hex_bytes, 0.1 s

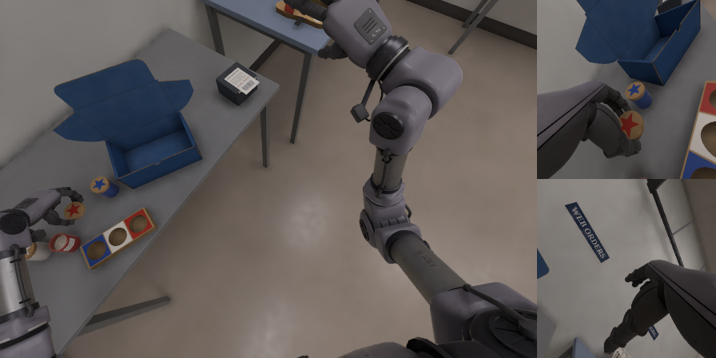R 74 286 404, -46 48 75, -56 -81 18, 96, tips 15 -12 123, 26 105 124, 5 106 125, -16 106 122, -40 102 103. L -577 670 161, 0 100 0, 2 0 -100, 50, tips 15 -14 125, 23 -79 125, 5 -79 125, -12 -43 56, -28 -40 51. Base. Camera 758, 0 93 36, 100 0 0

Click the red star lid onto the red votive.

8008008008008008000008008008008008008008008008008008008008008008007BC8737E8800800772A37800800800800800800800800800800800800800800800800800800
